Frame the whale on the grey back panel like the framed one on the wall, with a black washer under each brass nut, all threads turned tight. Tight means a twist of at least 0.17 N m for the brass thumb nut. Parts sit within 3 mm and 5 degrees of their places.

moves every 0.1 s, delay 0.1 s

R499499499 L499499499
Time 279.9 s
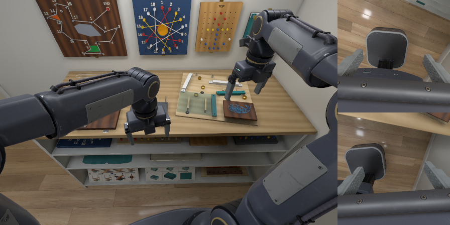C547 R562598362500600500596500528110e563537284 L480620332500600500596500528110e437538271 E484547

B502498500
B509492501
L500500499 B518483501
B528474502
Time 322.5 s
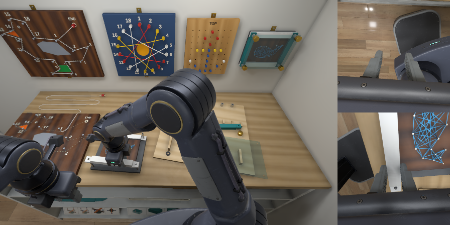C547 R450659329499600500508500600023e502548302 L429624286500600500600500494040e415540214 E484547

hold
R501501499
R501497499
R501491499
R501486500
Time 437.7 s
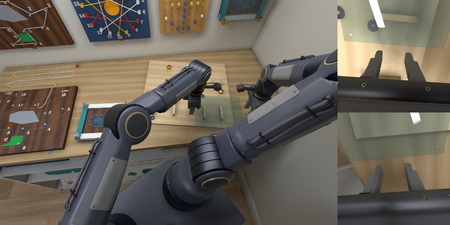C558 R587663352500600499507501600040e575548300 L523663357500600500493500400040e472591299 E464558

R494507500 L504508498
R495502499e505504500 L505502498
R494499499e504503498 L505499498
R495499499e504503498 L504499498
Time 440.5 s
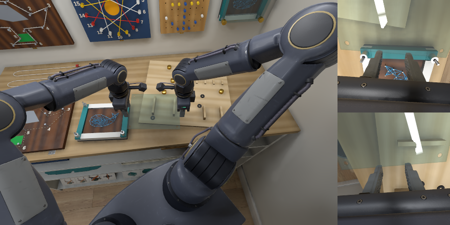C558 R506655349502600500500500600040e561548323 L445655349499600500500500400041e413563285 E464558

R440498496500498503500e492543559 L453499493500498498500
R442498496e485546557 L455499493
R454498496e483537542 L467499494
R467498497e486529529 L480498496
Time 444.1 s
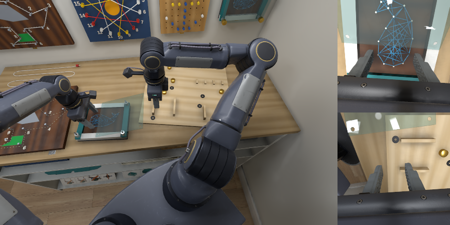C558 R485636348500600500498500600040e563585352 L412663343518598500504500400072e389571273 E464558

hold
R500499499
R501498500
R503495501501500501500
R505491502502502502500e507492492
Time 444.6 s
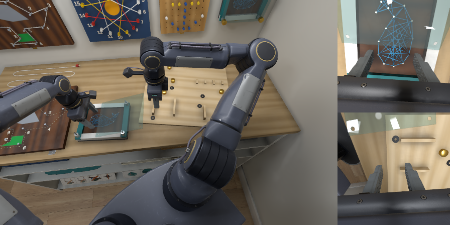C558 R485635348500600500498500600040e563585351 L412663343518598500504500400072e389571273 E464558

R508487504502503502500e512485486
R510483506503504503500e515481481
R512479506504504503500e517478477
R513475506504504503500e517472471
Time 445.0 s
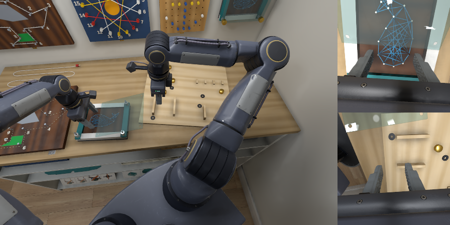C558 R489629350496600504503496600040e570577344 L412663343518598500504500400072e389571273 E464558

R514473505505505503500e516469466
R513471504506505503500e514466461
R511471501507504502500e508464458
R508471500507503500500e501462456
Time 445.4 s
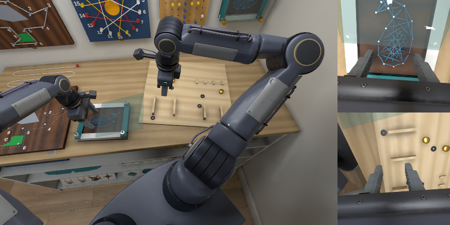C558 R494619353492599511509489599040e575564328 L412663343518598500504500400072e389571274 E464558

R504473498507502499500e493459454
R499477496506501497500e484459455
R495482495505500496500e475460458
R490489495504499495500e468463463
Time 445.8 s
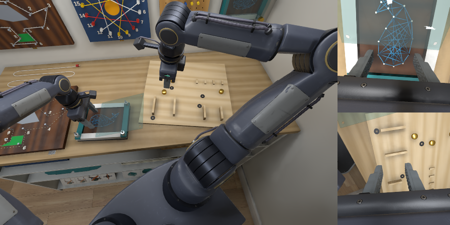C558 R495608352495598521512480597040e570547310 L412663344518598500504500400072e389571274 E464558

R485496495503498494500e460465468
R482505495501497493500e454470476
R480512496499496492500
R480519496496496493500
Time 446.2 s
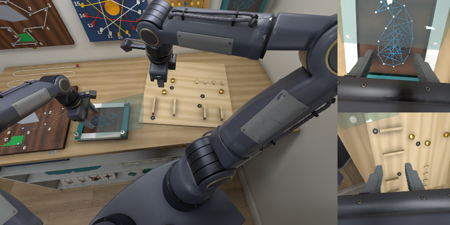C558 R489608351503597524506476597040e552535300 L412663344518598500504500400072e389571274 E464558

R481525497495496493500e449486499
R483530497494497494500e452492506
R485533497492497495500e456497512
R486532496492497496500e461500514
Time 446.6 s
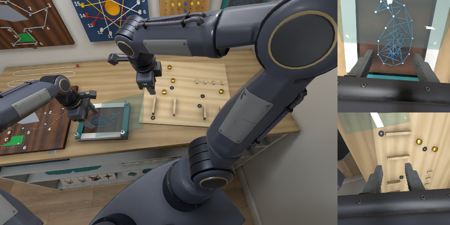C558 R481619350512598516499484599040e532531301 L412663344518598501504500400072e389571274 E464558

R489530496492498497500e466503515
R492528495492499498500e471504515
R494525495493499498500e477505514
R496519496495499499500e483504512
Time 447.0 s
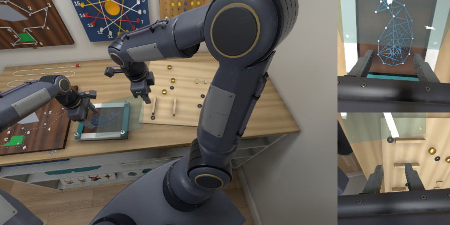C558 R477632349516599505496496600040e520532307 L413663344518598501504500400072e389571274 E464558

R497513497497499500500e488504509
R499507498498500500500e494502505
hold
hold
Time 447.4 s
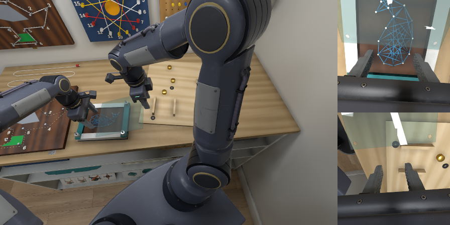C558 R476637348517598500495500600040e517533310 L413663343518598501504500400072e389571274 E464558

hold
R499509499 L501502499
R498518499501499500500 L501504498501499500500
R498523499 L501506498
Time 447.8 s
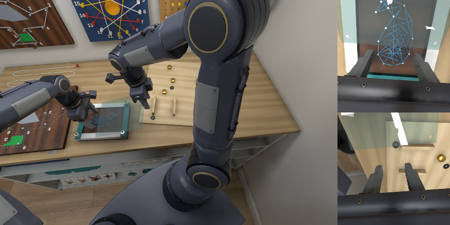C558 R475639348517598501495500600040e514534311 L413663343518598501505500400072e389571274 E464558

R498522499 L501505499
R498518499 L502504499
R498514499 L502503499
R498508499 L502502499
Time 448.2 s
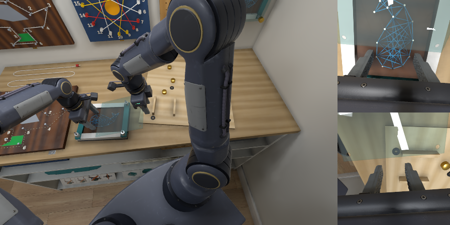C558 R474648348517598501495500600040e509536313 L413666343518598501505500400072e389572274 E464558

R499504499 L502502500
R497501499 L504501500
R495500499 L506499500
R495499499 L506498499
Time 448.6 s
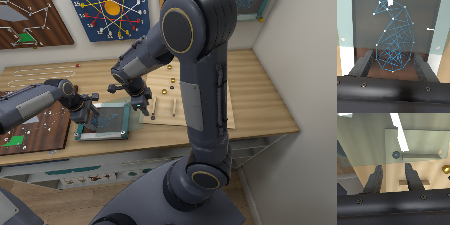C558 R473650348517598501495500600040e507536314 L414667343518598501505501400072e389572275 E464558

R496500499 L505498499
R496500499 L505498499500500500500
hold
L506498500
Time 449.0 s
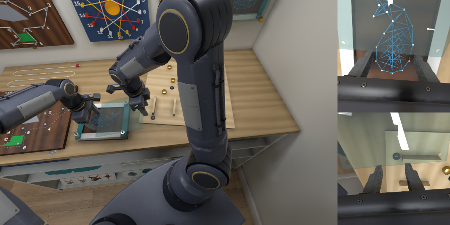C558 R472650348519598501495500600040e506537314 L415666343516599501506500400073e390572275 E464558

hold
R496500499
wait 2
R496500499500500503500 L506496500500500500500
R497501499500500504500 L505493500500500501500
